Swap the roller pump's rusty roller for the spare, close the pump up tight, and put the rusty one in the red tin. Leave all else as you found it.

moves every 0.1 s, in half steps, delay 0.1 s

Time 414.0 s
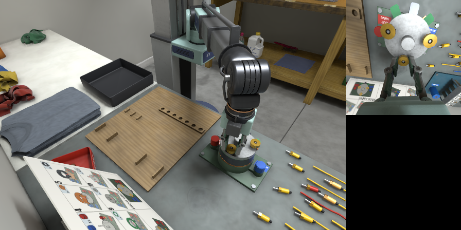C543 R534615339500600500583500444027e534562364

R499502502500598500500
R500500500500554500500
hold
R500500500500506500500
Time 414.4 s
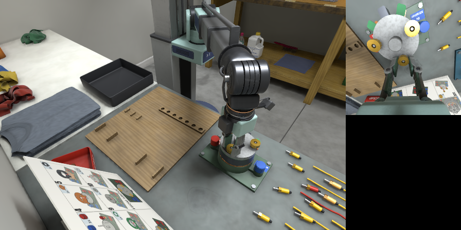C543 R534615339500600501544501410026e534562363

hold
hold
R500500500500502500510
R500500500500502500509
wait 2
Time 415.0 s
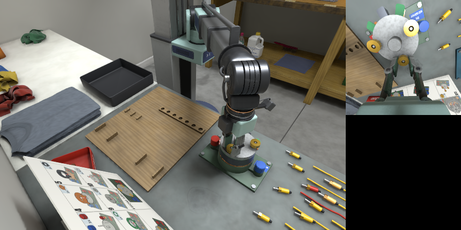C543 R534615339500600501543501410026e534562363

R500500500500500500500
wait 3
R500486500
R501466503500500500507
R501438507
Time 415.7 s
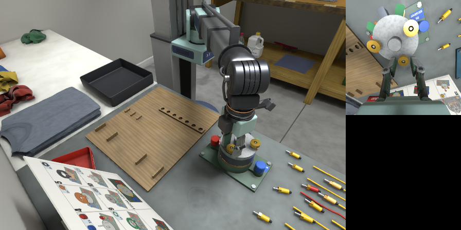C543 R534615339500600501543501410035e534562363

R501416518500500500527
R500400535
R500398550500500500517
R500416550
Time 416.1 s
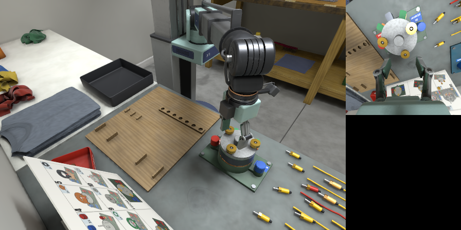C543 R534601342500600500543500410065e534547368

R500440541
R501468522
R500484511
hold
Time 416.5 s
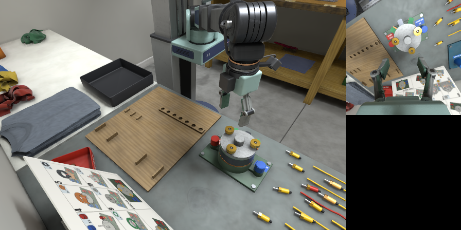C543 R534591349500600500543500410070e534540373

R500500500
hold
hold
hold
